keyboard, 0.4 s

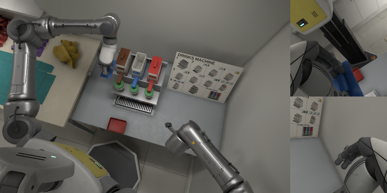R 217 929 115, 0 100 0, 93 0 36, 66, tips 12 9 134, 26 92 136, 7 92 135, -11 43 71. L -194 852 461, -1 100 -1, 25 1 97, 34, tips 14 -24 134, 26 -75 135, 7 -75 135, -11 -47 60. Base. Camera 1271, 0 94 33, 100 0 0

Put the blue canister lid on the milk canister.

L> d87 r2 w38 e1 x14
